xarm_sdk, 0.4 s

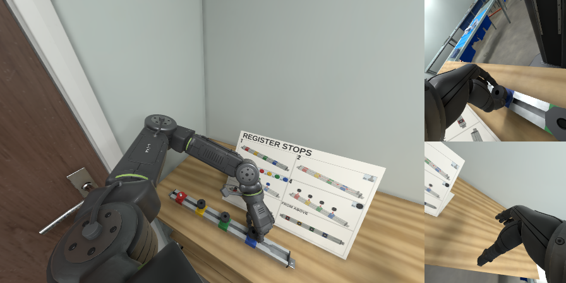R 435 -296 312, 0 0 -100, 100 0 0, 81, tips 13 -10 103, 18 89 104, 3 90 105, -11 90 102, -24 88 86. L 350 116 59, 0 1 -100, 34 94 1, 15, tips 12 -19 104, 14 -57 105, 6 -37 53, -8 -36 47, -18 -35 43. Base. Camera 114 63 549, 58 59 -57, 71 -70 0
right.set_servo_cartesian([435.4, -295.6, 312.0, -179.9, 0.0, 90.0])
right.set_gripper_position(850)
right.move_thumb(12.6, -10.4, 103.3)
right.move_index(17.7, 89.0, 104.3)
right.move_middle(3.3, 89.6, 105.3)
right.move_ring(-10.5, 89.9, 102.2)
right.move_little(-23.7, 87.8, 85.8)
left.set_servo_cartesian([349.9, 116.1, 58.8, 179.7, -0.1, 160.1])
left.set_gripper_position(163)
left.move_thumb(12.5, -19.2, 103.9)
left.move_index(14.4, -57.2, 105.2)
left.move_middle(5.6, -37.4, 52.7)
left.move_ring(-8.3, -36.3, 46.9)
left.move_little(-18.3, -35.1, 42.9)
base.move(0.0, 0.0, 0.0)

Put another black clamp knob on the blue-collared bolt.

right.set_servo_cartesian([436.0, -295.9, 311.6, -179.9, 0.0, 90.0])
left.set_servo_cartesian([349.2, 114.3, 58.2, 180.3, -0.3, 136.1])
left.set_gripper_position(172)
left.move_thumb(12.5, -17.7, 104.1)
left.move_index(14.4, -58.2, 105.3)
left.move_middle(5.6, -36.9, 53.4)
left.move_ring(-8.3, -36.5, 46.5)
left.move_little(-18.0, -35.1, 43.0)
